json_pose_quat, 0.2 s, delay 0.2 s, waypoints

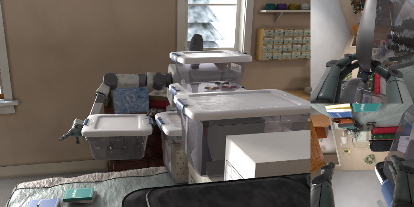R 531 -832 237, 100 -3 1, 3 100 -1, 126, tips 0 -75 146, 12 74 147, -12 74 146. L 414 -384 299, 62 -76 19, 12 -15 -98, 12, tips 0 17 143, 12 -13 146, -12 -13 146. Camera 2314 -667 911, -95 16 -26, 17 99 -1
{"right": {"position": [0.531, -0.832, 0.237], "rotation": [0.710, 0.006, 0.704, -0.017], "gripper": 0.126, "thumb": [0.000, -0.075, 0.146], "index": [0.012, 0.074, 0.147], "middle": [-0.012, 0.074, 0.146]}, "left": {"position": [0.414, -0.384, 0.299], "rotation": [0.259, -0.211, 0.600, -0.727], "gripper": 0.012, "thumb": [0.000, 0.017, 0.143], "index": [0.012, -0.013, 0.146], "middle": [-0.012, -0.013, 0.146]}}

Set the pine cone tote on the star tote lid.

{"right": {"position": [0.531, -0.830, 0.278], "rotation": [0.706, 0.005, 0.708, -0.012], "index": [0.012, 0.075, 0.146], "middle": [-0.012, 0.085, 0.141]}, "left": {"position": [0.413, -0.386, 0.339], "rotation": [0.257, -0.213, 0.603, -0.724], "gripper": 0.000, "thumb": [0.000, -0.004, 0.134], "index": [0.012, 0.008, 0.137], "middle": [-0.012, 0.008, 0.137]}}
